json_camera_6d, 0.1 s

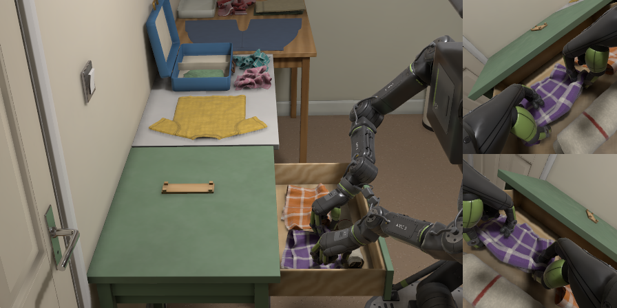R 274 238 1851, -4 94 35, -99 1 -14, 1, tips 15 36 125, 23 52 126, 8 52 124, -10 43 56, -22 42 51. L 277 297 1740, -3 77 64, 98 16 -15, 42, tips 15 -18 125, 24 -75 125, 6 -76 125, -10 -41 66, -21 -39 60. Base. Camera 1828, -3 -87 -50
{"right": {"position": [0.274, 0.238, 1.851], "rotation": [0.139, 0.349, -0.927, -0.989, 0.011, -0.144], "gripper": 0.001, "thumb": [0.015, 0.036, 0.125], "index": [0.023, 0.052, 0.126], "middle": [0.008, 0.052, 0.124], "ring": [-0.010, 0.043, 0.056], "little": [-0.022, 0.042, 0.051]}, "left": {"position": [0.277, 0.297, 1.740], "rotation": [0.212, -0.620, 0.755, 0.977, 0.155, -0.146], "gripper": 0.042, "thumb": [0.015, -0.018, 0.125], "index": [0.024, -0.075, 0.125], "middle": [0.006, -0.076, 0.125], "ring": [-0.010, -0.041, 0.066], "little": [-0.021, -0.039, 0.060]}, "base": [0.000, 0.000, 0.000]}

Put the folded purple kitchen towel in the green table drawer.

{"right": {"position": [0.274, 0.238, 1.851], "rotation": [0.139, 0.349, -0.927, -0.989, 0.012, -0.144], "gripper": 0.000, "thumb": [0.017, 0.061, 0.115], "index": [0.021, 0.040, 0.121], "middle": [0.005, 0.043, 0.120], "ring": [-0.010, 0.043, 0.056], "little": [-0.021, 0.042, 0.051]}, "left": {"position": [0.282, 0.284, 1.733], "rotation": [0.212, -0.620, 0.755, 0.977, 0.156, -0.147], "gripper": 0.042, "thumb": [0.015, -0.018, 0.125], "index": [0.024, -0.076, 0.125], "middle": [0.007, -0.075, 0.126], "ring": [-0.010, -0.041, 0.066], "little": [-0.021, -0.039, 0.060]}, "base": [0.000, 0.000, 0.000]}
